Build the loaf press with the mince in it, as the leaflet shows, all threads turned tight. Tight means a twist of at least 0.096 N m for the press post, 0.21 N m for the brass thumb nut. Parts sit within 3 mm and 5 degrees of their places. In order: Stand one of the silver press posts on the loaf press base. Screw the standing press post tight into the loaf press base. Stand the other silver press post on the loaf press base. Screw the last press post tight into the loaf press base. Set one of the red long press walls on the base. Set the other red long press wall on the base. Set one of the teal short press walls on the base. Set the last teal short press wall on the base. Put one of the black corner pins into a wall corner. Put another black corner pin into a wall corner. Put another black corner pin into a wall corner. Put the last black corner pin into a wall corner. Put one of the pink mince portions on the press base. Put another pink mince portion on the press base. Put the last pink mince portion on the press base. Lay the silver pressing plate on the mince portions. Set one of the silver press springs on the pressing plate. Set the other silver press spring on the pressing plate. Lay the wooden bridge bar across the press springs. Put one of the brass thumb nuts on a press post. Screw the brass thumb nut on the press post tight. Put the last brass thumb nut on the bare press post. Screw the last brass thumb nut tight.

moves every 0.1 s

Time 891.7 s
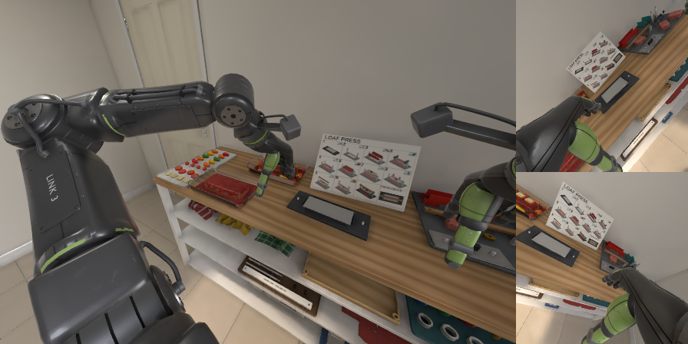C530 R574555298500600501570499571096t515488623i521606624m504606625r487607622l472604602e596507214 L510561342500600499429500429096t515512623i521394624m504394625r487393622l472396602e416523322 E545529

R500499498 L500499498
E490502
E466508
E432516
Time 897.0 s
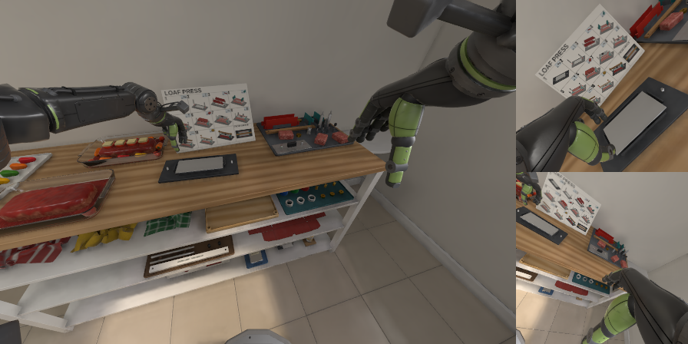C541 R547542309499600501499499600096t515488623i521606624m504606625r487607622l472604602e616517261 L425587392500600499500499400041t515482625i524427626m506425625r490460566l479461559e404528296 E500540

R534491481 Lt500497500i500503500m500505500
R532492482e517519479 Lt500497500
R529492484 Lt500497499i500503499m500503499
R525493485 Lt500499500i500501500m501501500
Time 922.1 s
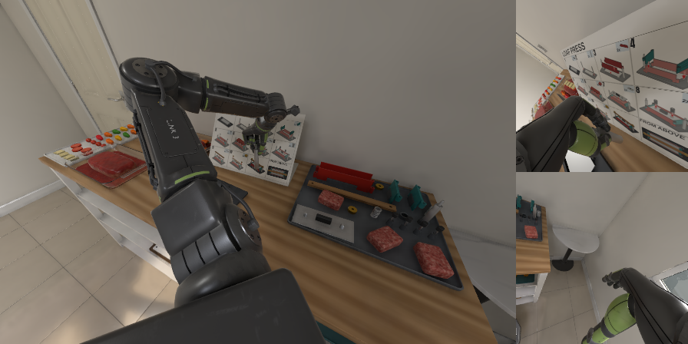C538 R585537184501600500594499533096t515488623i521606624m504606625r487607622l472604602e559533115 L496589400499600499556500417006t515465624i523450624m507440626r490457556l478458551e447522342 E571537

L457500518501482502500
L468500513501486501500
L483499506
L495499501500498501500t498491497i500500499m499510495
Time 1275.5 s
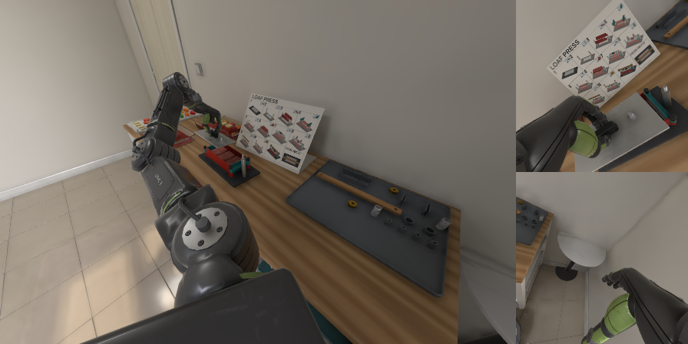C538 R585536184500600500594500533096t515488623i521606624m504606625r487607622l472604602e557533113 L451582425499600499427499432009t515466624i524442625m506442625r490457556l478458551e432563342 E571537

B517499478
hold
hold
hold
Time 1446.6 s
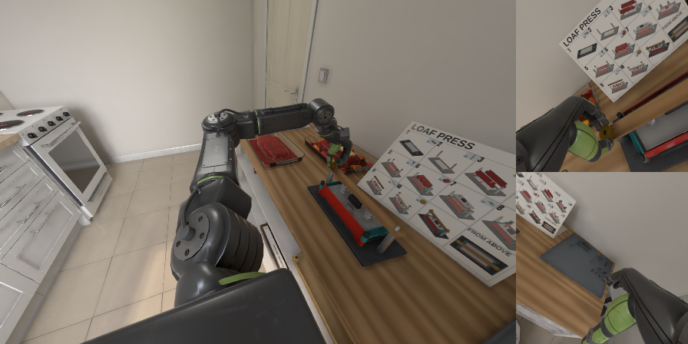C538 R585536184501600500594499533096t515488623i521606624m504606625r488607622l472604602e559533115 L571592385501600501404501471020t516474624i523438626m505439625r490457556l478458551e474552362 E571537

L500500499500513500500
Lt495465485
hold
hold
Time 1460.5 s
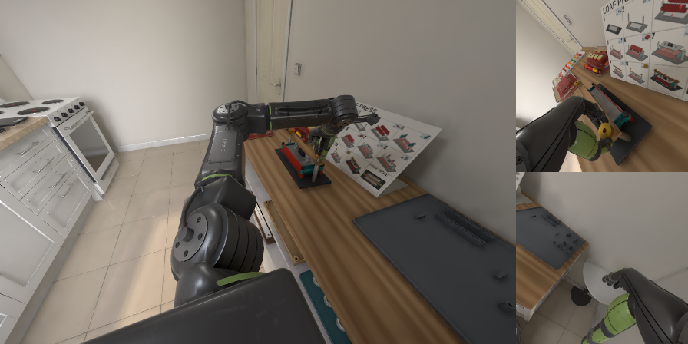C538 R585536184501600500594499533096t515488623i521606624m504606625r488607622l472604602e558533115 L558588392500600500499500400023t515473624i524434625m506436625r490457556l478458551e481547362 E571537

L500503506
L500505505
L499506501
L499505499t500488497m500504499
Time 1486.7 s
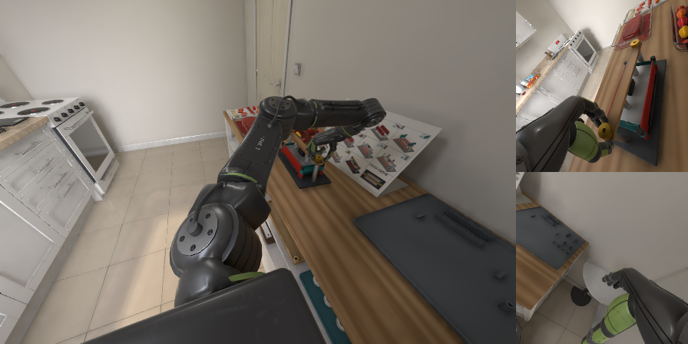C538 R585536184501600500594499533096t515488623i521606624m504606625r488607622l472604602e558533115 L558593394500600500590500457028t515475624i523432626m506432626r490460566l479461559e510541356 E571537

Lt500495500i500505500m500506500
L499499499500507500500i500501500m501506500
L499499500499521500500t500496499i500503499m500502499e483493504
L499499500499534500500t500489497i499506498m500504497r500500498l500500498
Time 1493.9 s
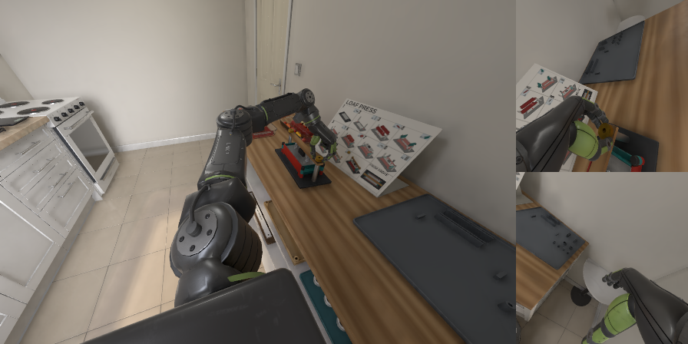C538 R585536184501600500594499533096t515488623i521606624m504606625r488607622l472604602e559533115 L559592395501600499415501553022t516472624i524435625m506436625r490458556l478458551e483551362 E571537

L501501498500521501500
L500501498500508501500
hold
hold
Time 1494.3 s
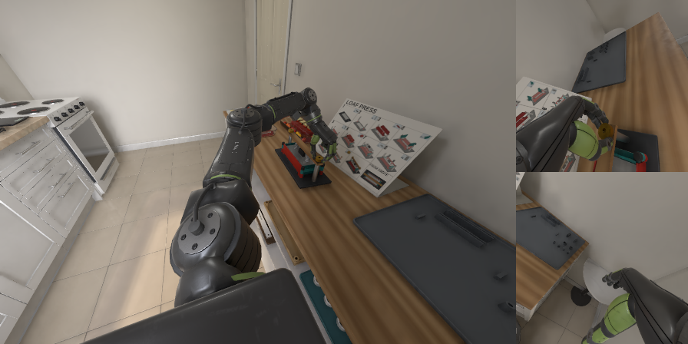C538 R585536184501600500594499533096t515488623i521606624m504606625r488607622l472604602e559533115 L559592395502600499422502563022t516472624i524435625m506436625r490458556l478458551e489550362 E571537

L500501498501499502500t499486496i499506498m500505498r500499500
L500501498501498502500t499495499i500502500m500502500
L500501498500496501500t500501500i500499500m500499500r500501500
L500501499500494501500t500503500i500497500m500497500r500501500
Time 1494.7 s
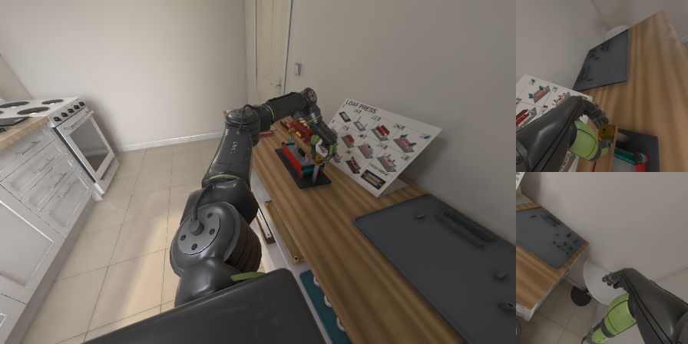C538 R585536184501600500594499533096t515488623i521606624m504606625r488607622l472604602e559533115 L559593395501600500420501559025t516474625i524434625m506435625r490458556l478458551e488550362 E571537

L500501499500484501500t500504500i500495500m500495500e481500500
L499500499500472501500t500505500i500493500m500493500r500501502l500501503
L498499499500462500500t499504499i500496500r500501506
L498499499501456499500t499502500
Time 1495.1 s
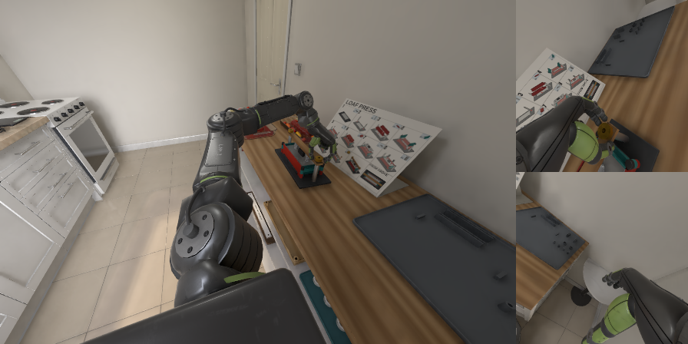C538 R585536184500600500594499533096t515488623i521606624m504606625r488607622l472604602e558533115 L559593395499600500402500518036t516479624i524428625m506428625r490460560l478459554e476552362 E571537

L500498498501453499500t499500500l501502503
L500497498500454499500r500500502l501502503
L501497498500455499500r500500502l501501503
L501498499501455500500r500500502
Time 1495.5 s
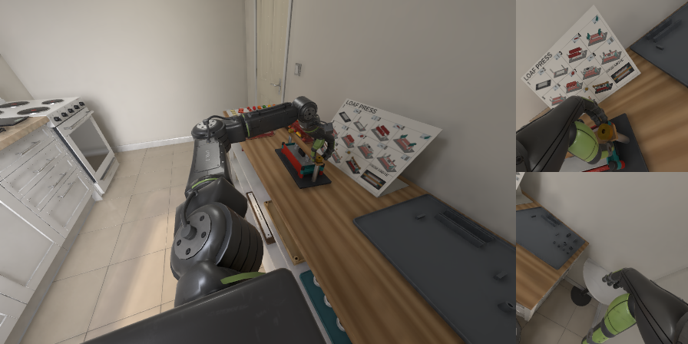C538 R585536184501600500594499533096t515488623i521606624m504606625r488607622l472604602e559533115 L559593394500600500412500453036t515479624i524428625m506428625r490460564l479461557e466557360 E571537

L500499499501454500500r500500502l500500502
L500499499500451500500r500500502
L500498499500449499500e525483503
L500498499501447500500l500500501
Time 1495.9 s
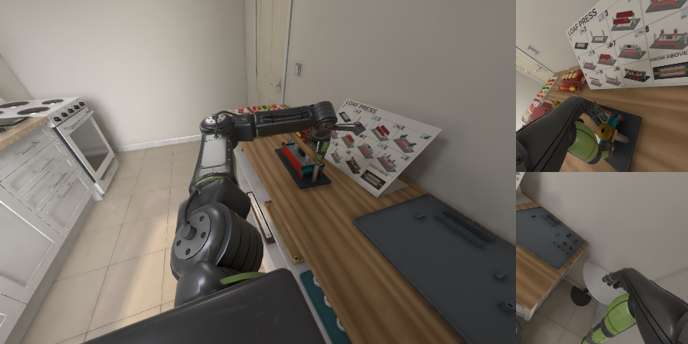C538 R585536184501600500594499533096t515488623i521606624m504606625r488607622l472604602e559533115 L559593394501600500466500406036t515479624i524428625m506428625r490460566l479461559e472554361 E571537

L500498500501446500500t500496500i500503500m500503500
L500500499500452500500t500495500i500504500m500504500e542479499
L500499499500461500500t500495500i500504500m500504500
L499498500500476501500t500496500i500504500m500504500
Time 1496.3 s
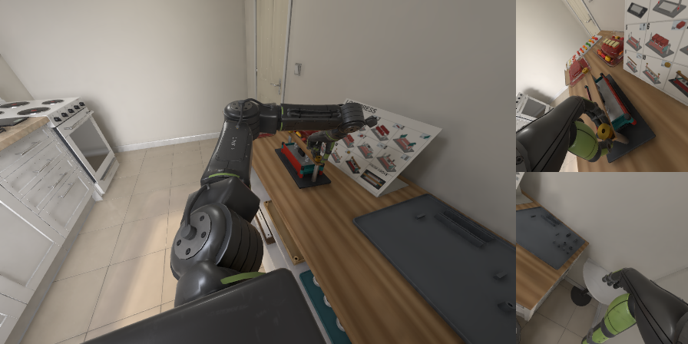C538 R585536184500600500594499533096t515488623i521606624m504606625r488607622l472604602e558533115 L559593394501600500529500404027t515474624i524432625m506431625r490460566l479461559e488545362 E571537

L499499499500493501500t500496500i500504500m500504500
L499499499500511500500t500499500i500504500m500499500
L499499500500526500500i499500500m500501500
L499499500499540500500t500493498i499502499m500504499r500500499l500499499
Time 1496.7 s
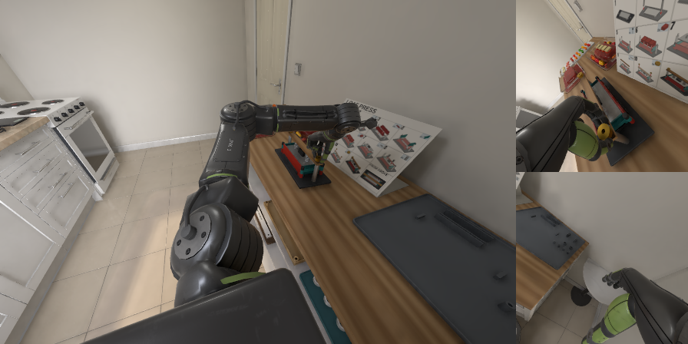C538 R585536184500600500594499533096t515488623i521606624m504606625r488607622l472604602e558533115 L559593394500600500507500400026t516474625i524434625m506432625r490460566l479461559e485546362 E571537

L499500500499549500500t500485496i499505498m500507498r500500497l501500497
L499500500500553500500t500482495i499507498m500508497l501499497
L500500500500554500500r500500497
L500500500500552500500r500500497l501500498
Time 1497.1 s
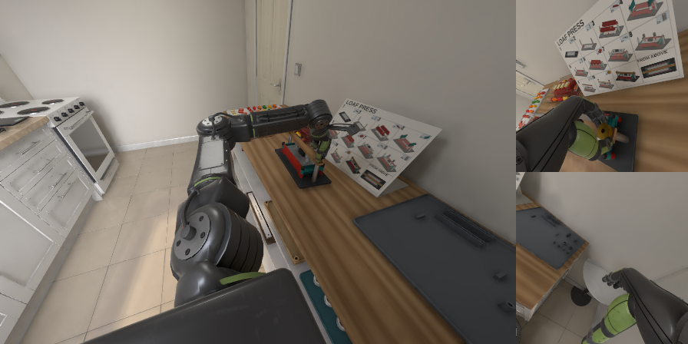C538 R585536184501600500594499533096t515488623i521606624m504606625r488607622l472604602e559533115 L559593394499600500435499424022t516472624i523435625m506434625r490460563l479460556e470555361 E571537

L500500501500549500500i499507499l500500498
L501500501500546500500r500500497l500500498
L501500501499545500500r500500497l500500498
L501501501499545500500
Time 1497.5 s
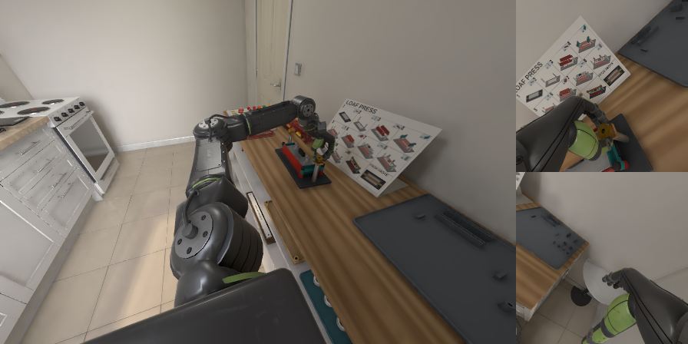C538 R585536184501600500594499533096t515488623i521606624m504606625r488607622l472604602e559533115 L559593395499600500401499483022t517472624i523435625m506434625r490460559l479460554e468556361 E571537

L501501501499545500500t499483495r500499497l500499498e522486502
L501501501499545501500
L501500500499544501500
L501501500499539500500
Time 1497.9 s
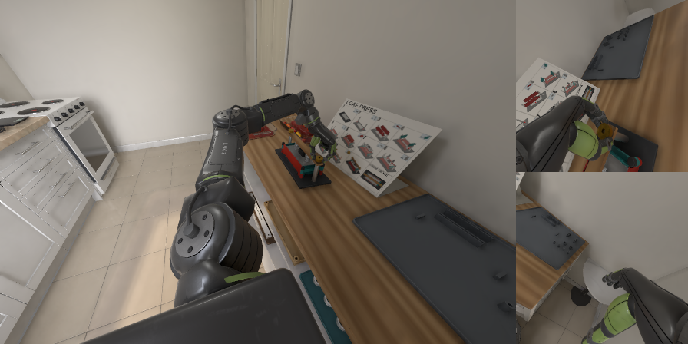C538 R585536184501600500594499533096t515488623i521606624m504606625r488607622l472604602e559533115 L559593395500600500411500546022t517472624i524435625m507434624r491459557l479459552e480551362 E571537

L502501499499529500500t498483495r499499499l500499499
L502500499500515500500
hold
hold
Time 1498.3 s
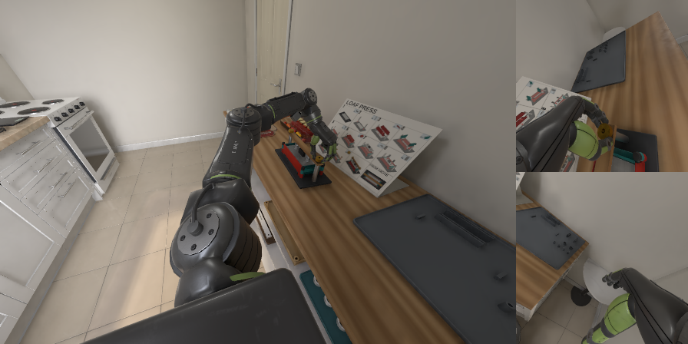C538 R585536184501600500594499533096t515488623i521606624m504606625r488607622l472604602e559533115 L559593395501600500422501563022t517472624i524435625m507435624r490458556l478458551e489550362 E571537

hold
L502500499500499501500t498491498i500503499m500503499r500499500
L503500498500497501500t500499500i500501500m500501500r500500499
L502500498500496501500t500502500i500498500m500498500r500501500
L502500499500494501500t500503500i500495500m500496500r500501500
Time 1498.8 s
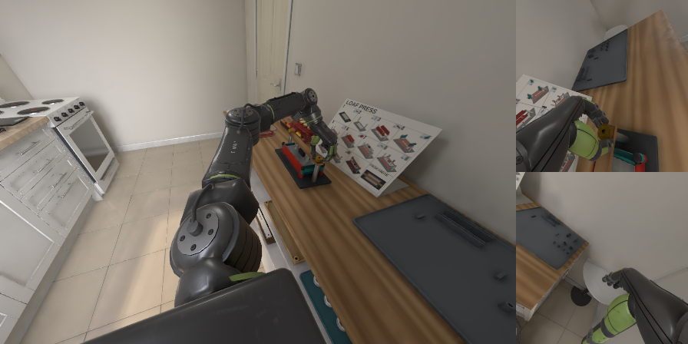C538 R585536184501600500594499533096t515488623i521606624m504606625r488607622l472604602e559533115 L560593394500600500420500560025t517475625i524435625m507434624r490458556l478458551e488550362 E571537

L502500499500484500500t499504499i500493500m500493500r500501502l500501501
L500499499500472500500t499504499m500495500r500499504l500501504
L499499499500462499500t498503499r500500505l500501503
L499498500501456499500t499501500m500499501r500501503l501501505
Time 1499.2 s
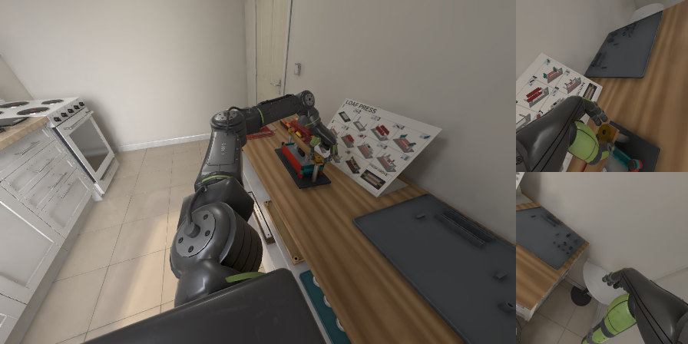C538 R585536184500600500594500533096t515488623i521606624m504606625r488607622l472604602e558533115 L560593394499600500404499527036t516479624i524428625m507428624r490459560l478460554e476552362 E571537

L499497499501454499500t499500500r500502504l500500503
L500497499500454499500l500500503
L501498499500455499500t500499500r500500502l500500502
L501499500500455499500r500500502
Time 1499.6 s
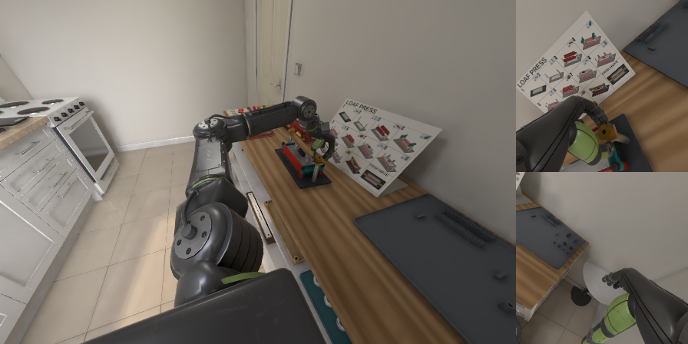C538 R585536184501600500594499533096t515488623i521606624m504606625r488607622l472604602e559533115 L560593395500600500408500460037t515479624i524428625m507427625r490460563l478460558e467557361 E571537

L500499500500454499500r500500502
L499498500501451500500l501500501
L499498499501449500500r500499501e525484503
L500499499500447500500l500501501
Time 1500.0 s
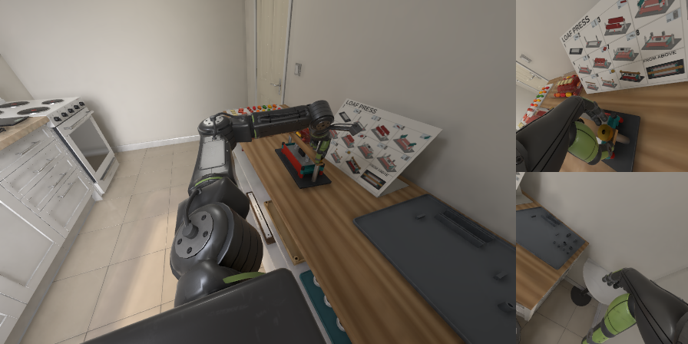C538 R585536184501600500594499533096t515488623i521606624m504606625r488607622l472604602e559533115 L559593395500600500457500410036t515479624i524428625m507427625r490460565l479460559e472554361 E571537

L499498500500446500500l500501501
L499499500501445500500
L499499499501444501500
L499499498500444501500e553487493
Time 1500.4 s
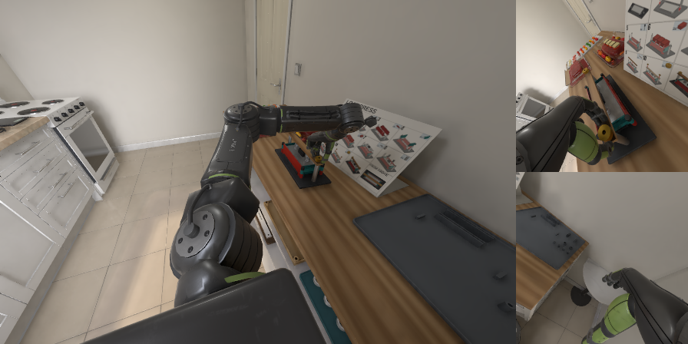C538 R585536184501600500594499533096t515488623i521606624m504606625r488607622l472604602e558533115 L559593395501600500535500406036t515479624i524428625m507427625r490460566l479461560e491547362 E571537

L499499498500445500500
L498499498500453500500e542495490
L498500498500462500500e533492489
L498498499500477500500
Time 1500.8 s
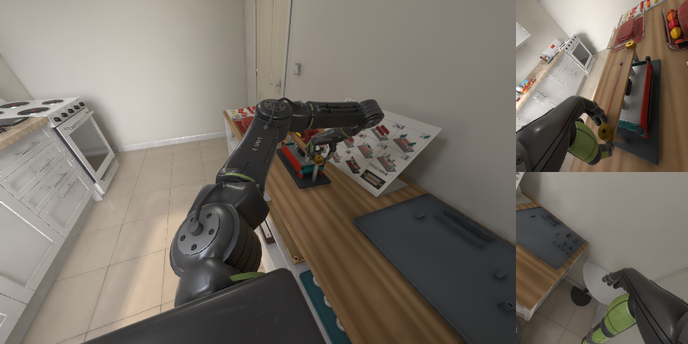C538 R585536184500600500594499533096t515488623i521606624m504606625r488607622l472604602e558533115 L558593394500600500584500446036t515479624i524428625m507427625r490460566l479461560e508543358 E571537

L499497499500491500500
hold
hold
L499499500500502500500t500497500i500503500m500504500
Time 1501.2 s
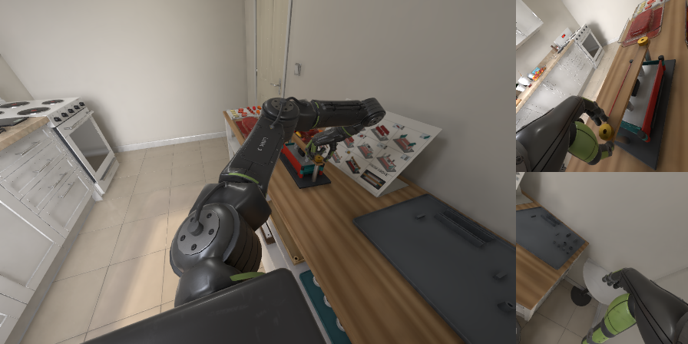C538 R585536184501600500594499533096t515488623i521606624m504606625r488607622l472604602e558533115 L558593394500600500591500459036t515479624i524428625m507427625r490460566l479461560e511543357 E571537

Lt500496500i500505500m500505500
L499498499i500505500m500505500
L499498499500501500500t500497500i500505500m500505500
Lt500497500i500505500m500505500
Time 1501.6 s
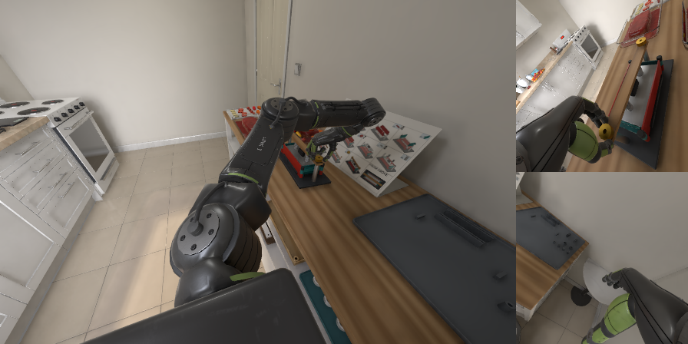C538 R585536184500600500594499533096t515488623i521606624m504606625r488607622l472604602e558533115 L558593394500600500590500457027t515475624i524433625m507433625r490460566l479461560e510543357 E571537

Lt500497500i500505500m500505500
Lt499500500i500501500m500501500
Lt501487497i499506498m499506497r500500499l500500498
Lt502474491i498512495m499511494r500500497l501500497
Lt504465486i497517493m499516492
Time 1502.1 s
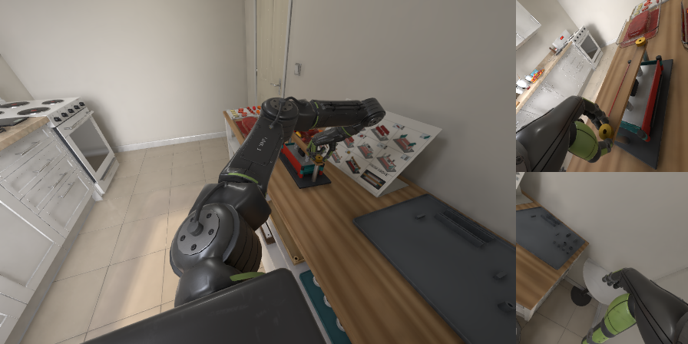C538 R585536184500600500594499533096t515488623i521606624m504606625r488607622l472604602e558533115 L558593394500600500590500457022t515473624i524436625m506437625r490460564l479461558e510543357 E571537

L499498499501501500500t504467487i497516494r500500497l501499497
L499498500500506500500i497517494r500500497
L499498500500511500500t504468487i498518494l501500498
L499498500500516500500r500500497l500500498
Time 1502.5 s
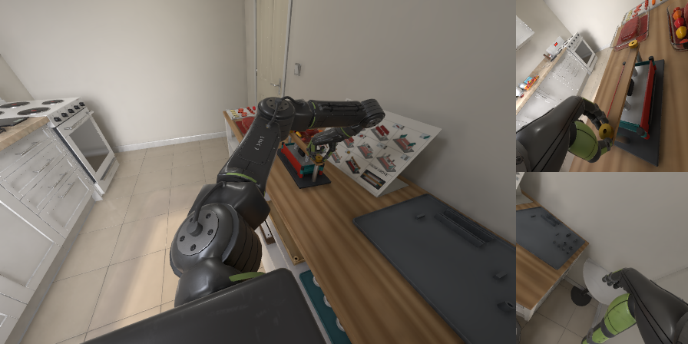C538 R585536184500600500594499533096t515488623i521606624m504606625r488607622l472604602e558533115 L558593394500600500584500446021t515472624i524436625m506437624r490460561l479460555e508542358 E571537

L499498500500520500500
L500498500500522500500r500499497l500500498
L500498500500523500500e480497504
L500498500500523500500t505471489i496516494m500513494r500499498l500499498
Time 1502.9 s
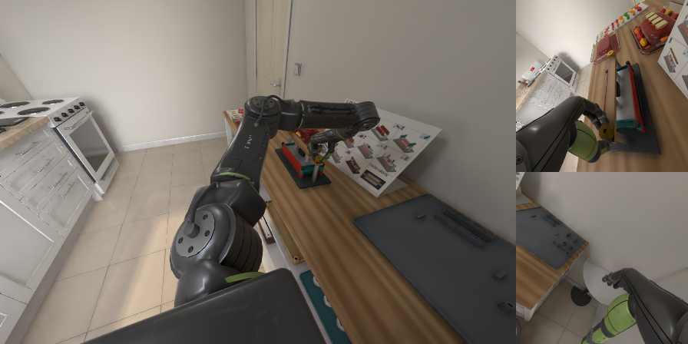C538 R585536184500600500594499533096t515488623i521606624m504606625r488607622l472604602e558533115 L558593394500600500566501425021t514472624i525436625m506437624r490459558l479460553e500542360 E571537

L500498500500523500500t505468487i496518494m500515494
L500498500500524500500t504474491i497514495m500511495r499499498
L501498500499523500500t503477493i498513496m499510496l500499499
L501498500499523500500t504475491i498514495m499511495r499499499
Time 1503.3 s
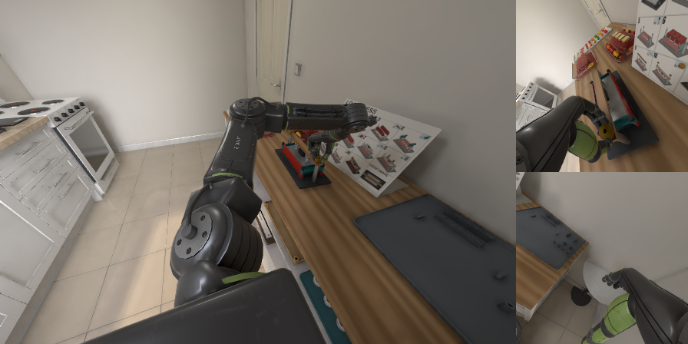C538 R585536184501600500594499533096t515488623i521606624m504606625r488607622l472604602e559533115 L558593395499600500532500405022t515473624i524436625m506437625r490458556l478459551e491544361 E571537

L501498500500523500500t504473491i498515495m499512495r500498499
L501498500500523499500t504470488i498516494m500514494r500499500
L501498499500524499500t504467486i497518493m500515493
L501498499500524500500
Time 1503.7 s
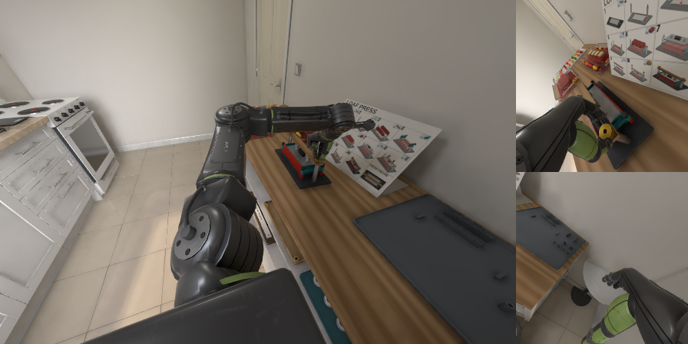C538 R585536184501600500594499533096t515488623i521606624m504606625r488607622l472604602e559533115 L558593395500600500498500400021t515473624i524436625m507437625r490457556l478459551e482548362 E571537

L502498499500523500500
L502498499500523500500
L502498499500523500500
L502499499499523500500
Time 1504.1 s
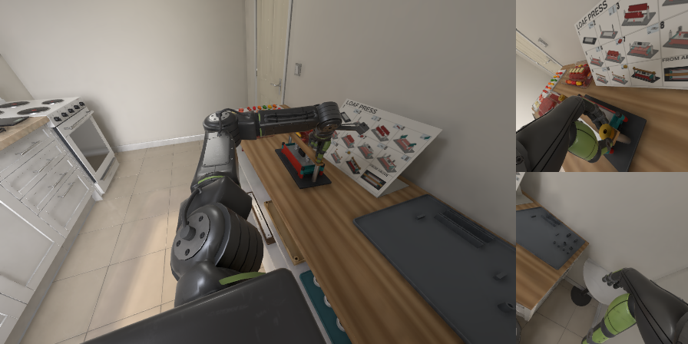C538 R585536184501600500594499533096t515488623i521606624m504606625r488607622l472604602e559533115 L559593395500600500464500407021t515473624i523436625m507438625r490457556l478459551e475552362 E571537

L502499499499523500500
L502499498500524499500
L502499498500523500500
L502499498499523500500
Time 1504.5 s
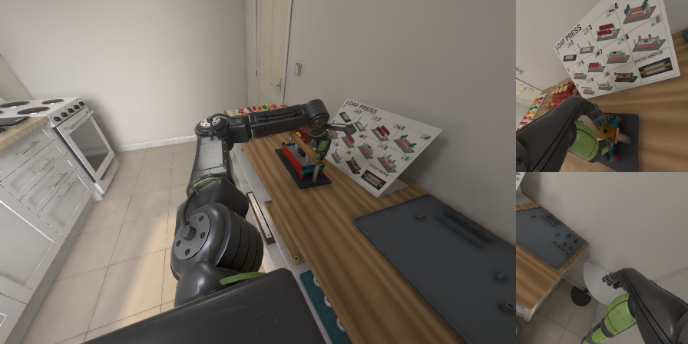C538 R585536184501600500594499533096t515488623i521606624m504606625r488607622l472604602e559533114 L559593395500600501438501422021t517473624i523436625m507438625r490457556l478459551e469555361 E571537

L502499498499522500500
L502499498499517500500m498513494
L501499499500499500500
Lt498467487m499512495
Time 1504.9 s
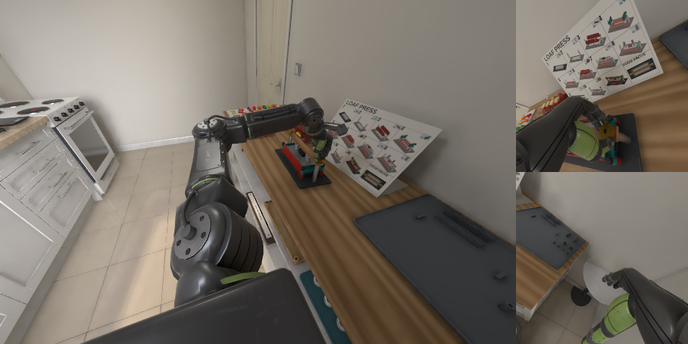C538 R585536184501600500594499533096t515488623i521606624m504606625r488607622l472604602e559533114 L559593395500600501424500435020t519473624i523436625m505439624r490457556l478459551e467557360 E571537

hold
hold
hold
L500499499500508500500
L500499499500515500500
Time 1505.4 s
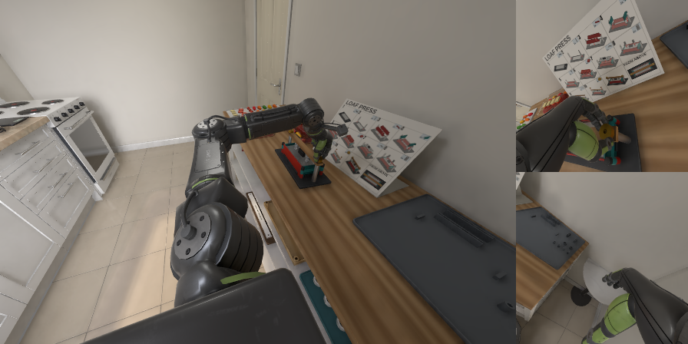C538 R585536184501600500594499533096t515488623i521606624m504606625r488607622l472604602e559533115 L559593395500600501423501436020t518473624i523436625m505439625r490457556l478459551e466557360 E571537

L500499499499512500500t498467486
hold
hold
hold
Lt495467486
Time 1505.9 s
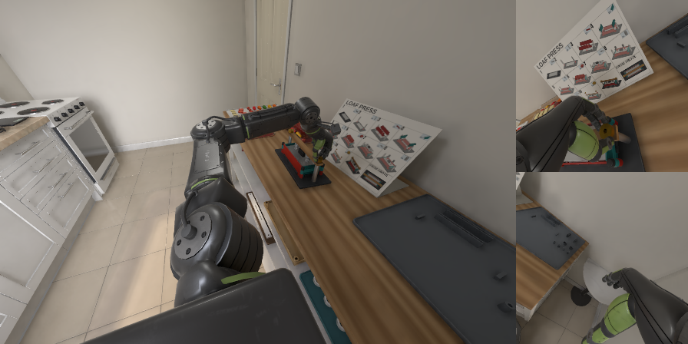C538 R585536184501600500594499533096t515488623i521606624m504606625r488607622l472604602e559533115 L559593395501600500417501445020t519472624i523435625m505439625r490457556l478459551e466557360 E571537

hold
L501500498
hold
Lt495468486
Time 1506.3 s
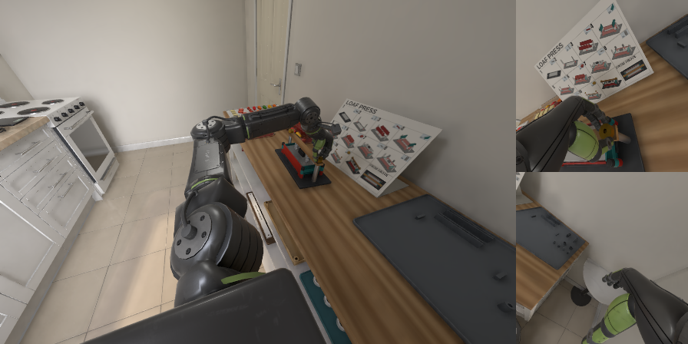C538 R585536184501600500594499533096t515488623i521606624m504606625r488607622l472604602e559533115 L559593395501600501417501444020t518472624i523435625m505439625r490457556l478459551e466557360 E571537

hold
hold
L500500499500509501500t495468486
L500500499500517501500
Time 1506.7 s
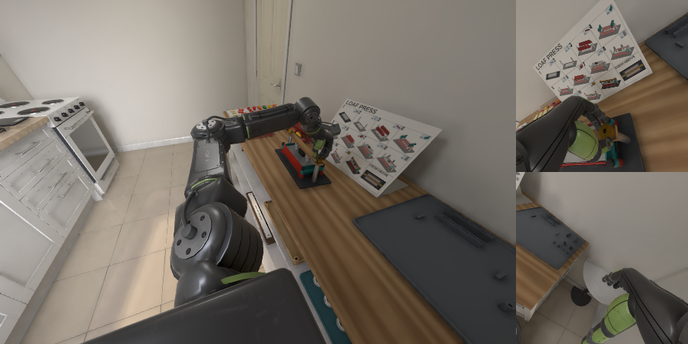C538 R585536184501600500594499533096t515488623i521606624m504606625r488607622l472604602e559533115 L559593395500600501414501448020t516472624i523435625m505439625r490457556l478459551e466557360 E571537

L500499499500513500500
hold
hold
L501500499500507500500t495468486m501512494
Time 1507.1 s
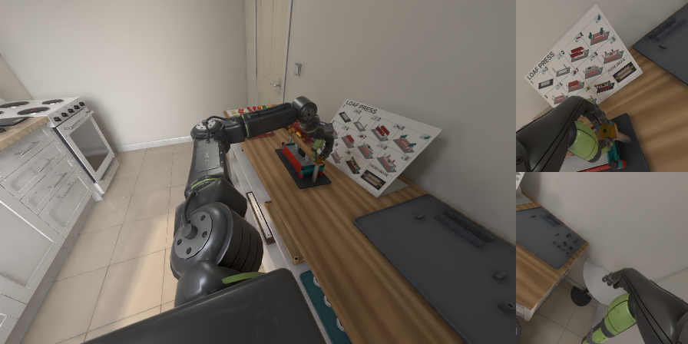C538 R585536184501600500594499533096t515488623i521606624m504606625r488607622l472604602e559533115 L559593395501600501409501458020t516472624i523435625m505439625r490457556l478459551e466557360 E571537

L501500499500511500500
L500500499500508501500
hold
hold
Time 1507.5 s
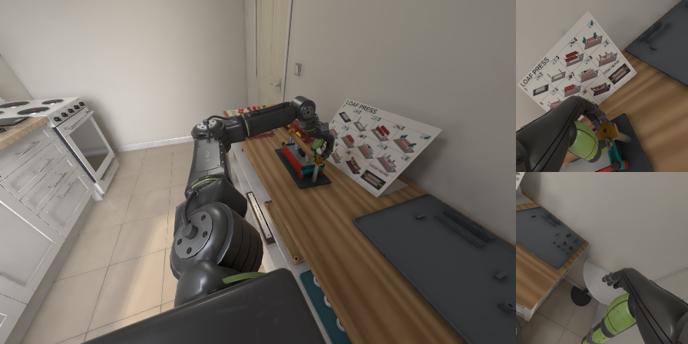C538 R585536184501600500594499533096t515488623i521606624m504606625r488607622l472604602e559533115 L559593395500600501406501467020t516472624i523435625m505439625r490457556l478459551e466557360 E571537

hold
Lt496483495i499510498m501506498
Lt500501500i500501500m500501500
Lt500502500i500498500m500498500
Lt500504500i500496500m500496500
L500499499500501500500t499507500i500491500m500489500r500501502l500501501
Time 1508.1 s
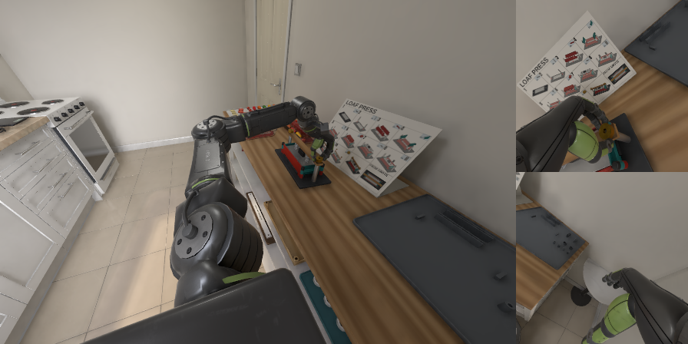C538 R585536184501600500594499533096t515488623i521606624m504606625r488607622l472604602e559533115 L559593395500600501405500467026t517475624i524433626m505436625r490457556l478459551e466557360 E571537

Lt499507500m501488500r500503503l501503503
Lt499504500i500496500m501492500r500502506l501502505
L500499499t499501500r500501504
L500492499t499502500i500498499m500497500
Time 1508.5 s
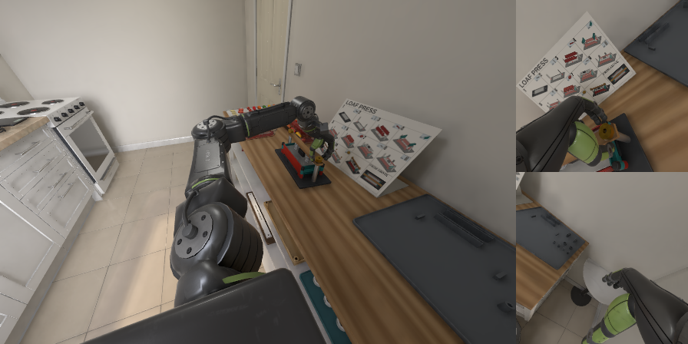C538 R585536184501600500594499533096t515488623i521606624m504606625r488607622l472604602e559533115 L559593395500600501405501468041t516481624i524426626m506425625r490460561l479461555e466557360 E571537

L499480499m500498500r500500502l500499503
L492467496499500500500i500498500r500500502
L481458492r500500502l500500502
L474458490r500500502l500500501
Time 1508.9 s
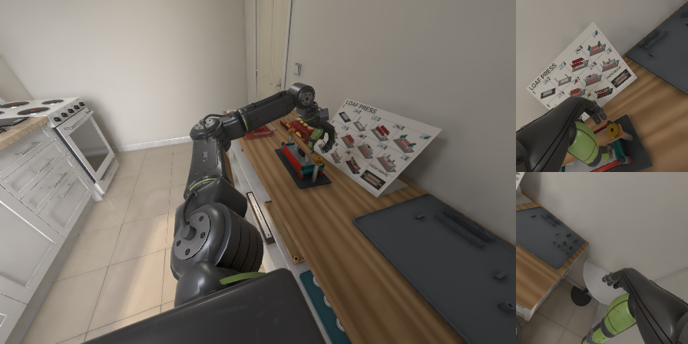C538 R585536184500600500594499533096t515488623i521606624m504606625r488607622l472604602e558533115 L555581393500600500405500468044t515483624i524423625m506423625r490460563l478460558e465557360 E571537

L475464490499500500500r500500502
L482475493r500500502l501500501
L492489496
L499498499500500501500
